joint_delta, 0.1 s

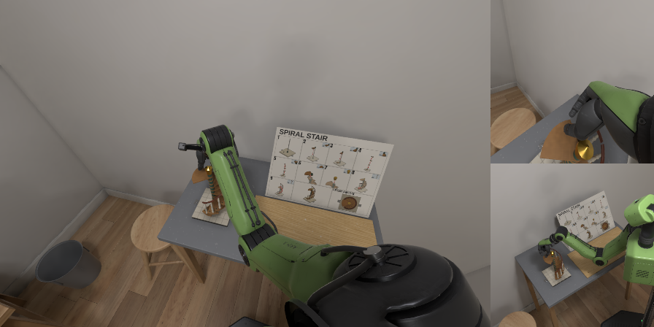R joints 31 -1 101 -92 25, 623 -131 222, 10 27 -96, 95 -32 0, 7, tips 15 31 124, 16 63 125, 6 43 74, -10 40 65. Torso joints 767. Base. Head -29 46. Camera 119 -38 724, 61 -33 -72, -48 -88 0

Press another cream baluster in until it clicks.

R496497489511503501t500501500i500499500m500500500r500500501
